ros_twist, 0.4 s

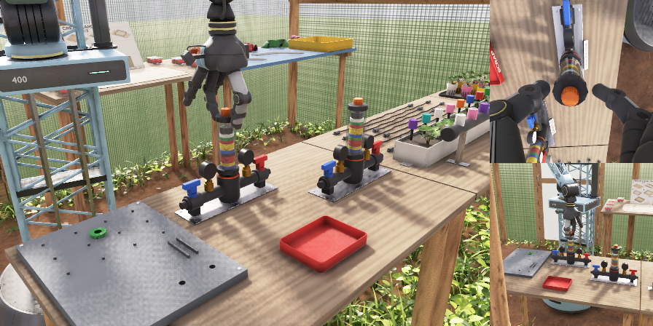R 586 355 201, 0 0 -100, -99 -16 0, 60, tips 0 -43 176, 30 125 157, 0 41 178, -30 125 157. Camera 1447 -20 459, -83 41 -37, 45 89 -2

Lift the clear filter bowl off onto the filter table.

twist: {linear: {x: 0.000, y: 0.002, z: -0.001}, angular: {x: -0.01, y: 0.00, z: -1.83}}
gripper: {position: 0.061}
thumb: {thumb_x: 0.000, thumb_y: 0.000, thumb_z: 0.000}
index: {index_x: 0.000, index_y: 0.000, index_z: 0.000}
middle: {middle_x: 0.000, middle_y: 0.000, middle_z: 0.000}
ring: {ring_x: 0.000, ring_y: 0.000, ring_z: 0.000}
